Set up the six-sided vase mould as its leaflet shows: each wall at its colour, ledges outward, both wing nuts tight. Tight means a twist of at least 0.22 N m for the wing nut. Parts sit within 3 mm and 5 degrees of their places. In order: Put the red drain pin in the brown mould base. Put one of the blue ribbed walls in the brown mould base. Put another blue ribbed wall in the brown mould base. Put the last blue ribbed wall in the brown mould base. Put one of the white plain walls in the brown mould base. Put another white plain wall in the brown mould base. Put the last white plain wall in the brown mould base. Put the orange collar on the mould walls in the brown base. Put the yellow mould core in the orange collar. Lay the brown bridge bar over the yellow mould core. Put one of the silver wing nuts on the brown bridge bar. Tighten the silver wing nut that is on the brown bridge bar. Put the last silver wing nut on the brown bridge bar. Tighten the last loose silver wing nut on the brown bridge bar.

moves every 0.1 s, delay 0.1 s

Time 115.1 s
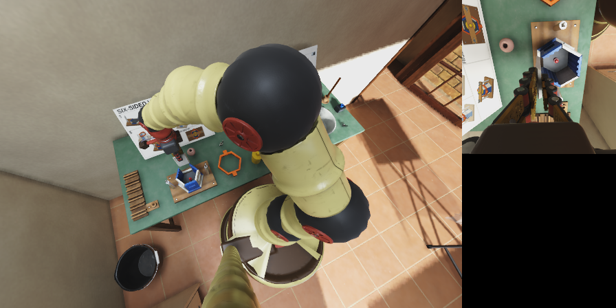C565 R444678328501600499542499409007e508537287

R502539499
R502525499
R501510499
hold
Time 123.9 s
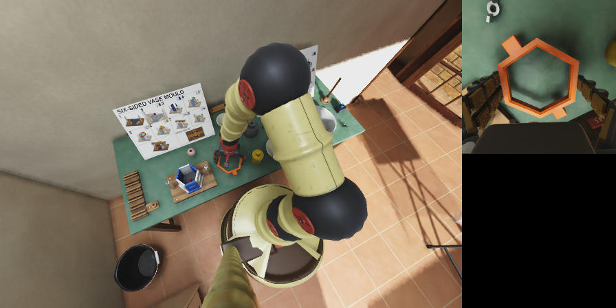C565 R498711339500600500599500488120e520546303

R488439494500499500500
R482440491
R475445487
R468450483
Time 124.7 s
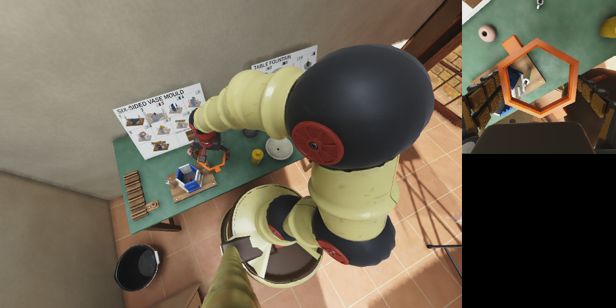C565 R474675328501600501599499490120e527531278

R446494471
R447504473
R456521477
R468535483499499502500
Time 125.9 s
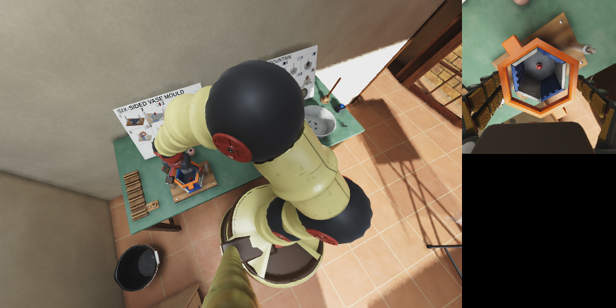C565 R450689315500600500600500491120e508538283

R501499500
R502501500
R502503499
R502504499501500499500
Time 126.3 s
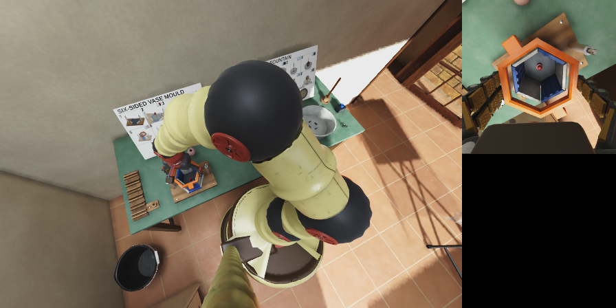C565 R450690315500600500600500491120e507539284

R502504499
R502504499
R502505499
R501505499
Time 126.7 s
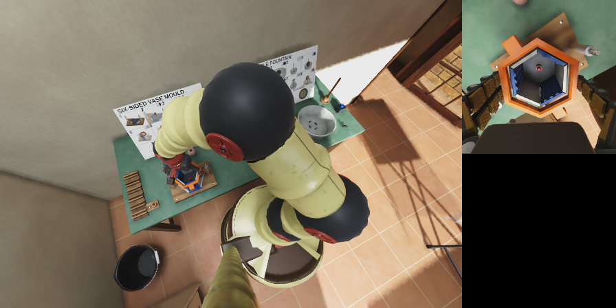C565 R450692315501600501600499491120e506540284

R501505500
R501504500
R502504499
R502504499
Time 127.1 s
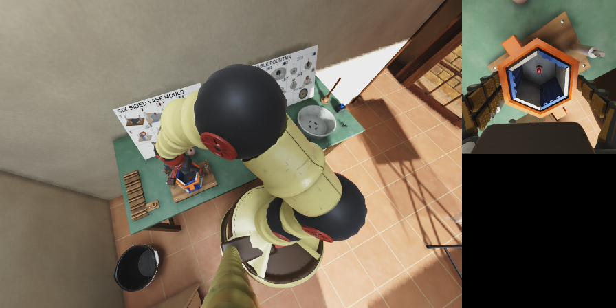C565 R450695315501600501600499491120e504541285

R501504499
R501504499
R501504499
R501505499
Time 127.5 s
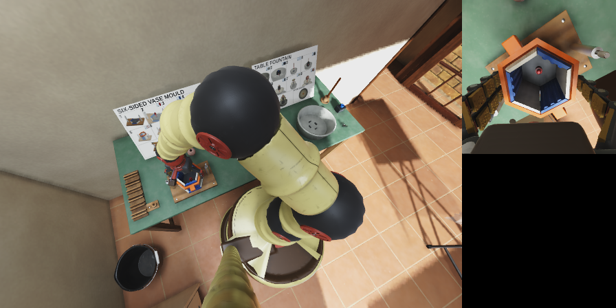C565 R450697315501600501600499491120e502542286

R501504500
R501504500
R501504500
R501505499
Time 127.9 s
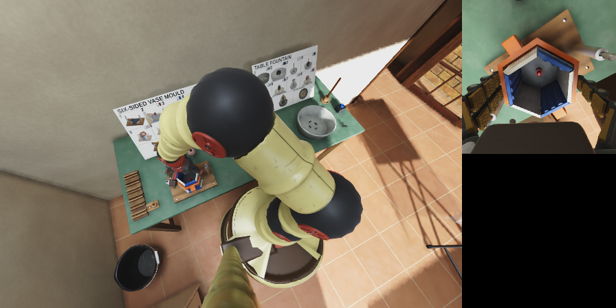C565 R450700315501600501600499491120e501543287

hold
R502502499
hold
hold
R501498499500500500500
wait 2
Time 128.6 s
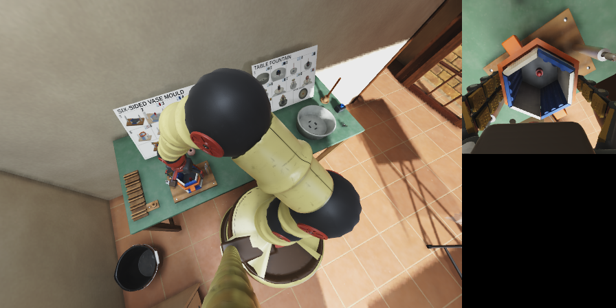C565 R450700315501600501600499491120e500544287

hold
R501498500500500500514
R501499500
hold
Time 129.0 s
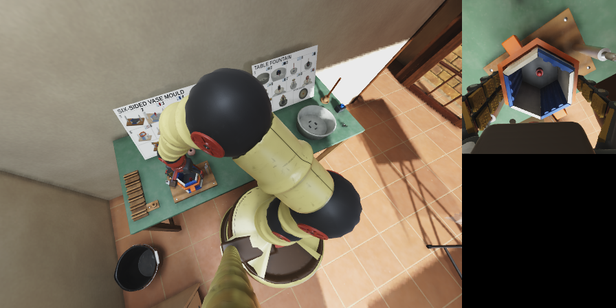C565 R450700315501600501600499491120e501543287

hold
hold
hold
hold
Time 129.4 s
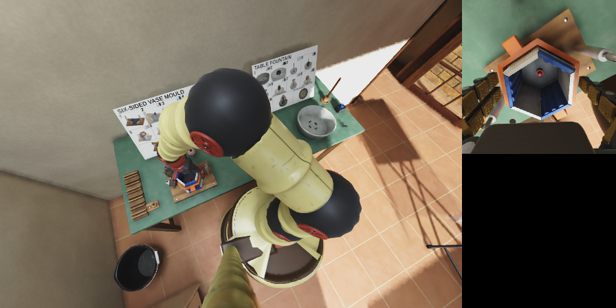C565 R450700315501600501600499491132e500544287

hold
R502486499
R504473499500500500460
R510457502500500501460
R520451505500500500460
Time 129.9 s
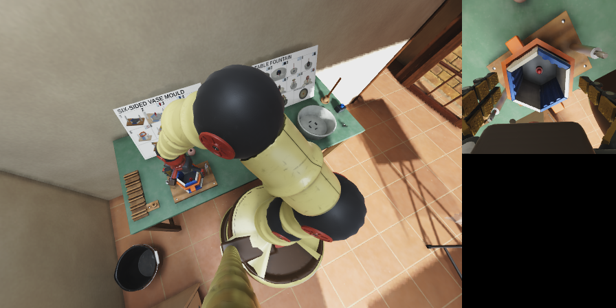C565 R452692315501600501600499491132e507539284

R532453511
R542462514
R550474518
R554481519500500499460
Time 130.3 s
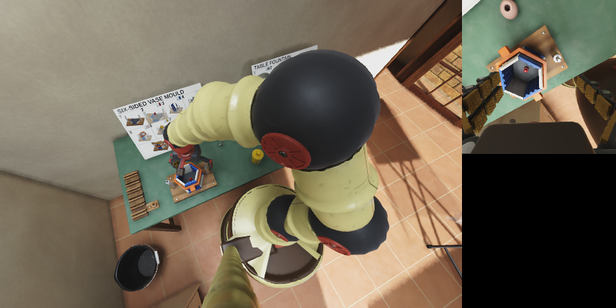C565 R465676321500600500600501491120e524531278

R557489519500500499460
R557492519501500499460
R558496520501500498460
R558497521501500498460
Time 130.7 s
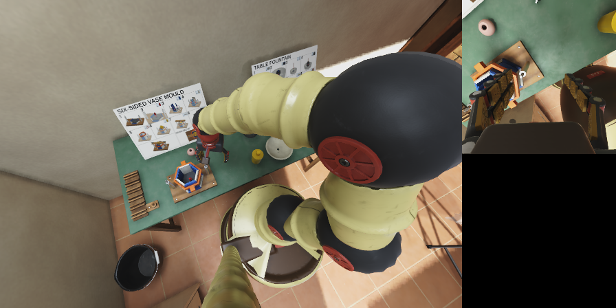C565 R484673328499600500600501491088e533529274

R558499521500500498460
R558499520500500498466
R559500520
R559501520
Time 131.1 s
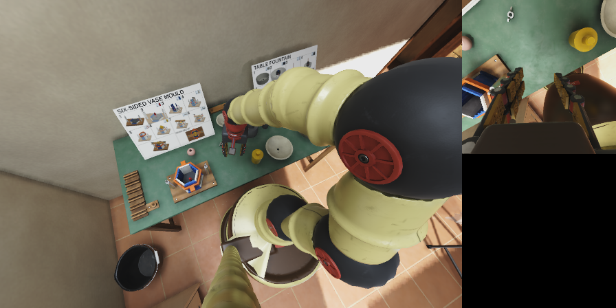C565 R509673337499600499600501491047e539529271

R558506520
R556512519
R549523516
R540532513
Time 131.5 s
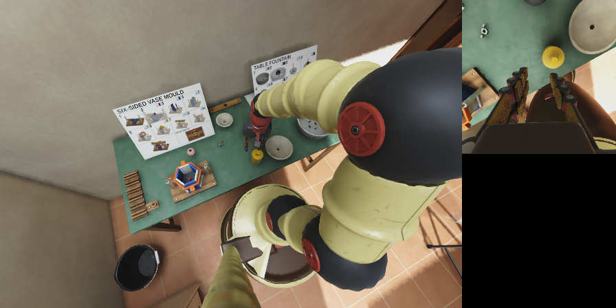C565 R529678345499600499600501491040e540530278

R525534508
R512528503
R504515500
hold
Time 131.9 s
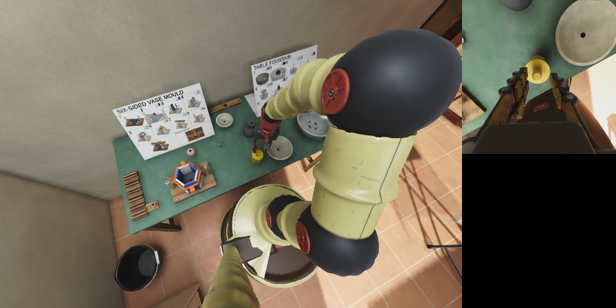C565 R536689346500600499600500491040e541534288

R501499499501500500500
hold
hold
hold
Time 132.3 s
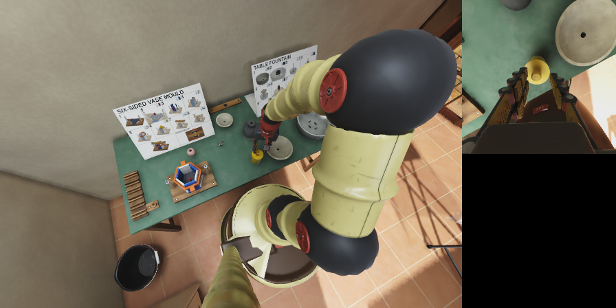C565 R536689347500600500600500491040e541534288

R500499499
R500500498
R498508496
R496518495
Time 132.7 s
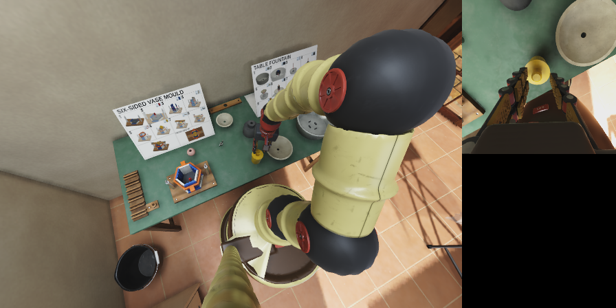C565 R535691346500600500600500491040e540534289

R496523496
R499521498
R501512499
R501504498
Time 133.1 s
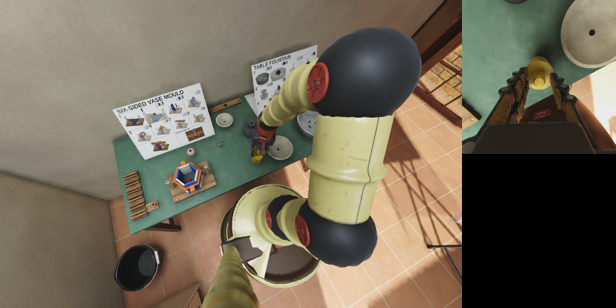C565 R534699345500600499600500491040e540538296

hold
hold
hold
R501499500500500500470
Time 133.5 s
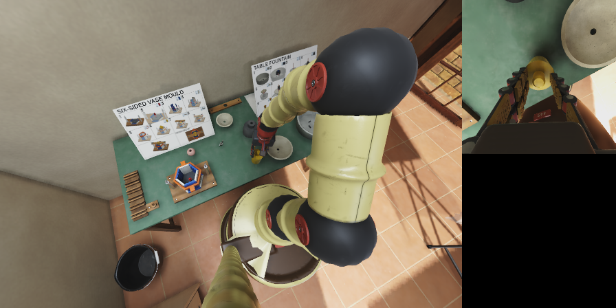C565 R534699345500600500600500491040e539538296

hold
hold
hold
hold
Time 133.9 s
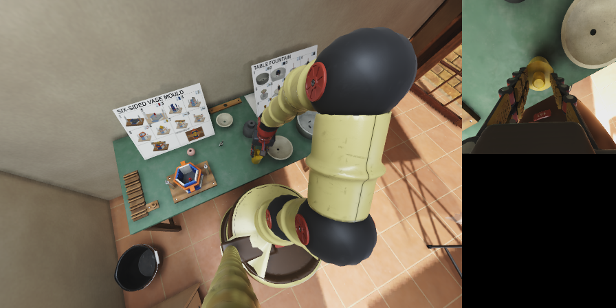C565 R534699345500600500600500491037e540538296

hold
hold
hold
hold
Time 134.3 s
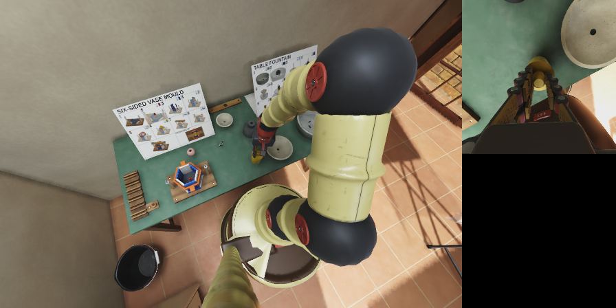C565 R534699345500600500600500491021e540538296

hold
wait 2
R500483499
R498467498
R493450497
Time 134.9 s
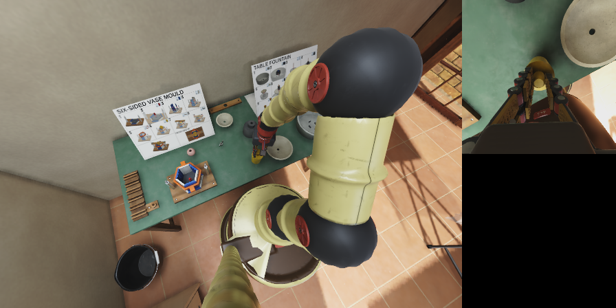C565 R534694345500600500600500491021e540535290

R486444493
R476444491500500500500
R467449488
R459457485
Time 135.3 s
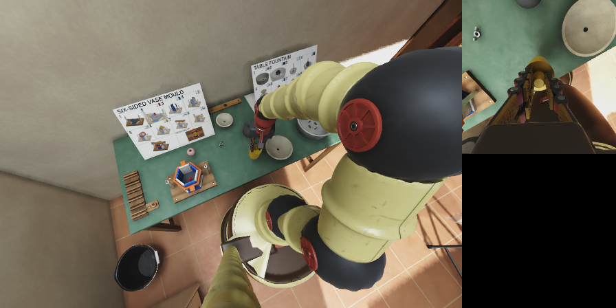C565 R526673342501600501600499491021e541528271

R453463484
R449471482
R446476480
R445481479
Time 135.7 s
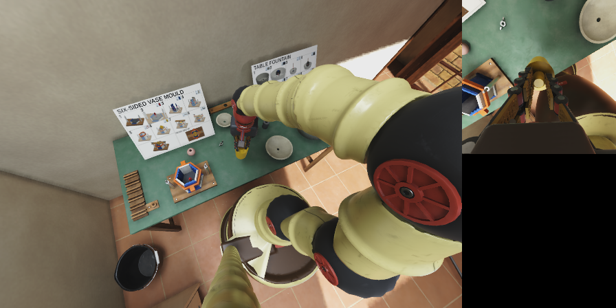C565 R506661336502600501600498491021e543527263

R444485478
R443489478
R442492479
R442495479
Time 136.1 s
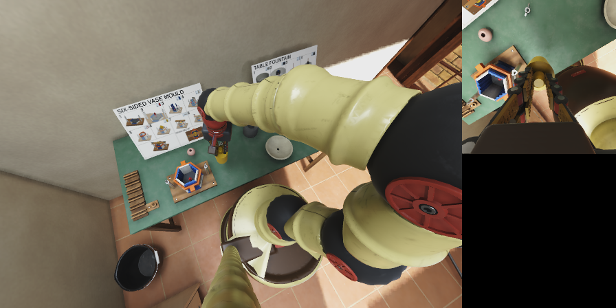C565 R487657328502600501600498491021e542526264

R443497478
R443501478
R444507478
R449519480
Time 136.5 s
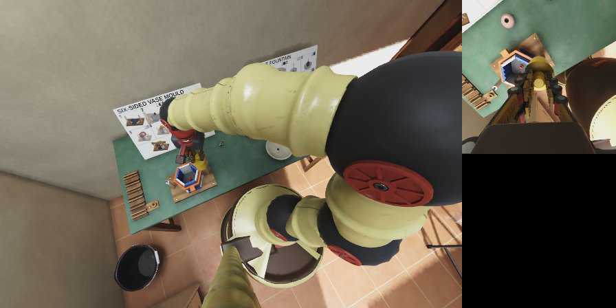C565 R462658319502600501600498491021e531527272

R457531483
R474544489
R489549495
R500542498
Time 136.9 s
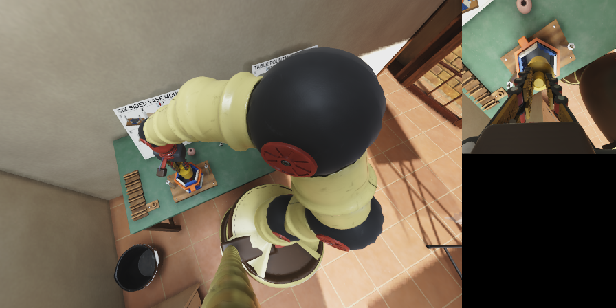C565 R450674315502600501600498491021e516532279

R502529499
R502514499500500501500
hold
hold
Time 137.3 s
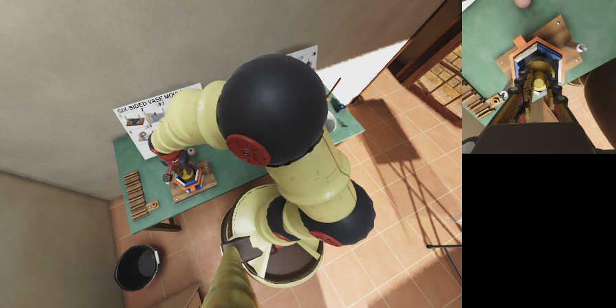C565 R450682314501600500600499491021e512535281

hold
R501500500
R501502500
R501504499
R501504499
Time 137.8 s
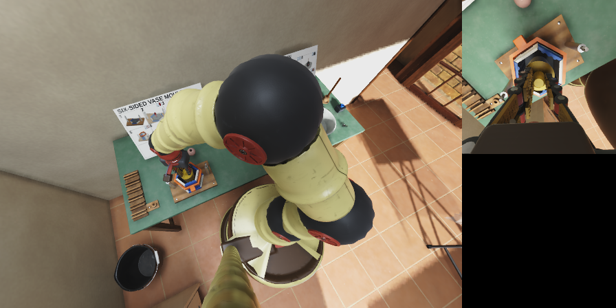C565 R450684315501600500600499491021e510536282

R502504499
R502504500
R502504499
R501504499
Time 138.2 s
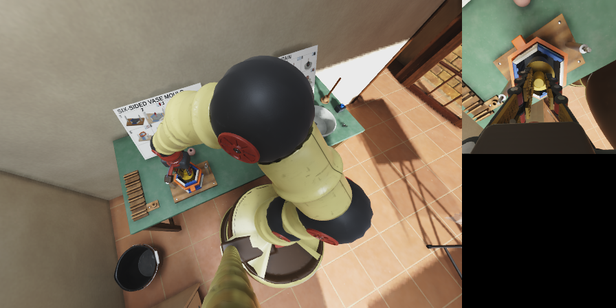C565 R450686315501600500600499491021e509537282

R501504499
R501504499
hold
hold
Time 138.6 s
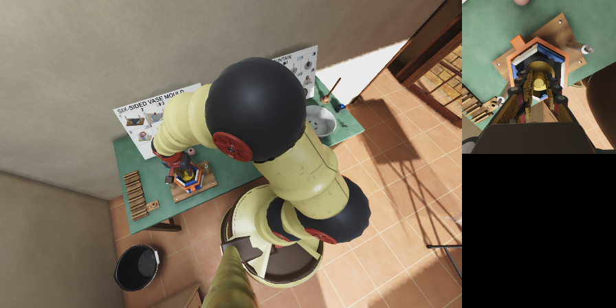C565 R450688315501600500600499491021e508537283

R501498499
hold
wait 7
R501498499500500500519
hold
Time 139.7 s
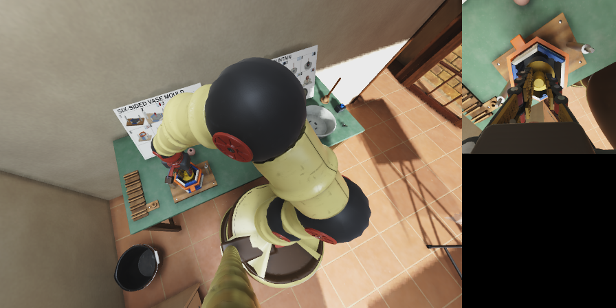C565 R450688314501600500600499491021e508537283

hold
hold
hold
hold
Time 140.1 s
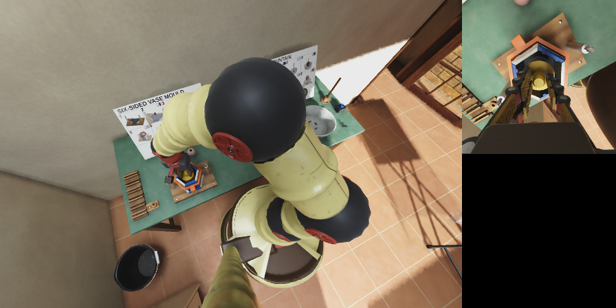C565 R450688314501600500600499491034e508537283

hold
hold
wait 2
R502487500
R502474501500501500516
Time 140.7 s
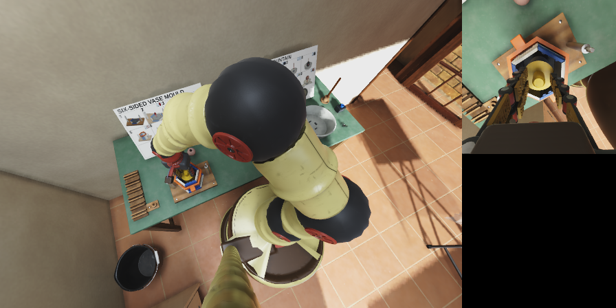C565 R450688314501600500600499491040e508537283

R503457503500502501500
R505449507500504501500
R508446518500506500500
R512451529499508500500
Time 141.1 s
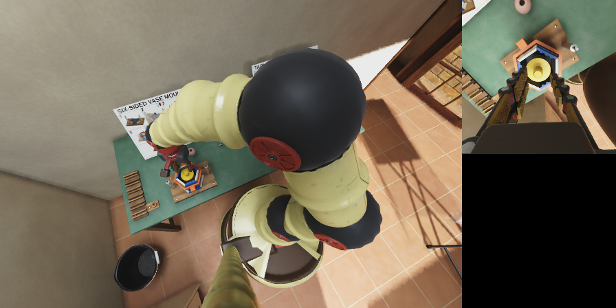C565 R451669318500600501599500486046e520531278

R515461540499509500500
R518469546500509500500
R520478551501510499500
R522484552501510499500
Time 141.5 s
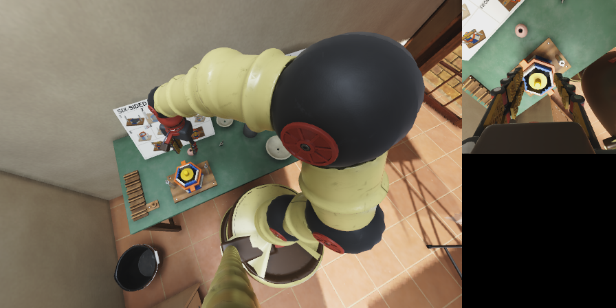C565 R457656335499600500596501474056e525528279

R523490554501510500500
R523494555501510500500
R523497555501511500500
R523499555501512500500
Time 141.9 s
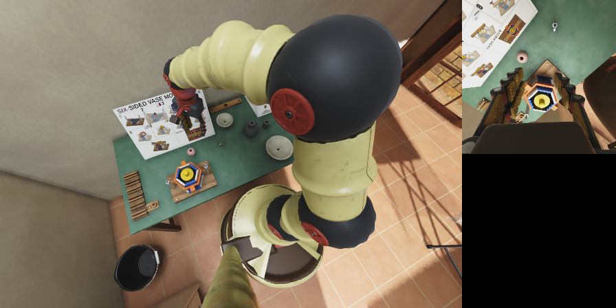C565 R465653356499600499592501460056e523530288

R523501555502512500500
R523503555502512500500
R522505555502512500500
R522507555501512500500
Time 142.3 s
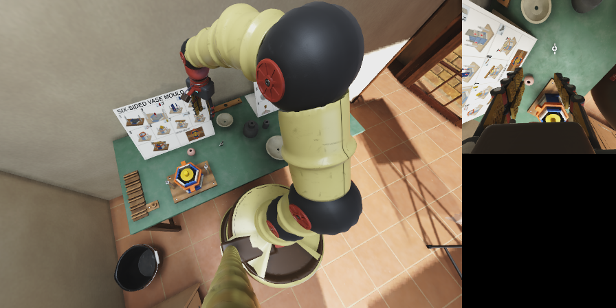C565 R473655378498600500584502446056e522533299

R523509554501512500500
R523512554502511500500
R522515553502511500500
R521518551502512501500
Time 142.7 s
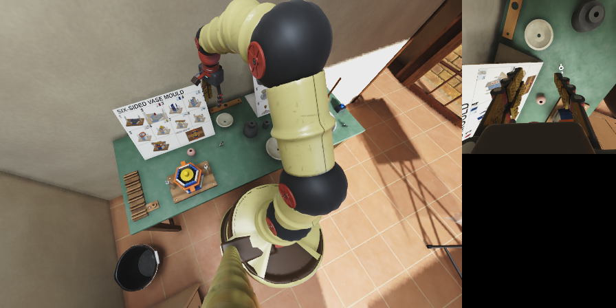C565 R481659399498600501574502433056e521540314

R521523550502512501500
R521527548502511500500
R519533545502510500500
R517537542502510500500
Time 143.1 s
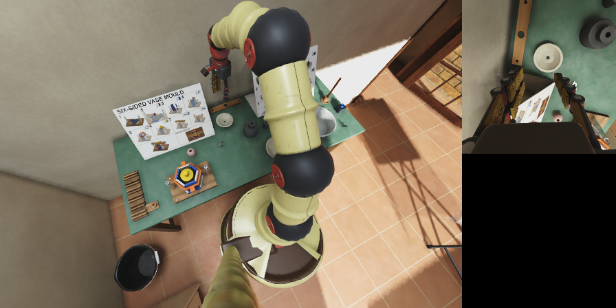C565 R488668416498600502565503424056e520547325

R516543537502510500500
R514546532502510500500
R511551525502509501500
R509553519502508501500
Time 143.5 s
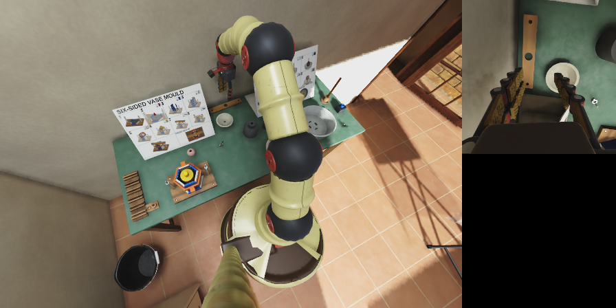C565 R493688431498600503553504415056e520564342

R507553512502508501500
R505549507501506500500
R502538503501504500500
R501527500
